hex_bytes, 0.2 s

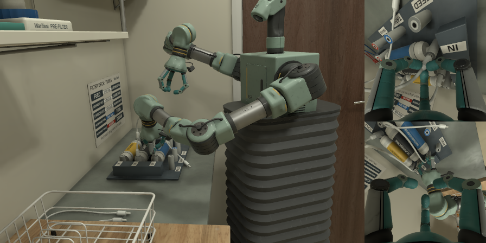R -66 219 1243, -31 95 -9, 23 -1 -97, 33, tips 0 -24 133, 21 12 133, -21 12 132. L -145 452 1210, 1 90 44, -6 44 -90, 9, tips 0 10 130, 11 -9 134, -11 -9 132. Base. Camera 552, -2 27 96, 100 6 0

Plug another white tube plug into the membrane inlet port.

800800800800800800C45800800800800800800800800800800800800800800800FFF800800800800800800800800800800800800
